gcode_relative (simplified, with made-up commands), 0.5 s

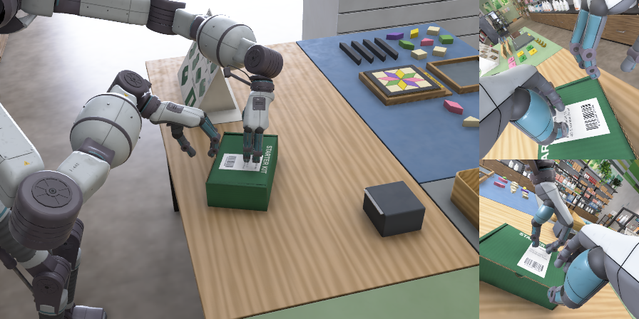R 590 -104 151, 28 -1 -96, 94 -21 28, 40, tips 21 28 153, 30 88 155, 6 88 155. L 721 -77 117, -12 -4 -99, -2 100 -4, 23, tips 21 -37 153, 30 -80 155, 6 -80 155. Base. Camera 713 -1281 941, -1 82 -58, 100 -1 -4

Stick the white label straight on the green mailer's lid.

T1 G91 G1 X-1.9 Y-109.3 Z23.3 A6.2 B-0.1 C-1.9 S40.1
T2 G91 G1 X-17.6 Y3.0 Z-21.9 A1.3 B-4.0 C0.0 S25.4
T2 M100 (thumb) 0.2 1.0 -0.1
T2 M100 (index) 0.0 -1.4 0.4
T2 M100 (middle) 0.0 -1.4 0.0
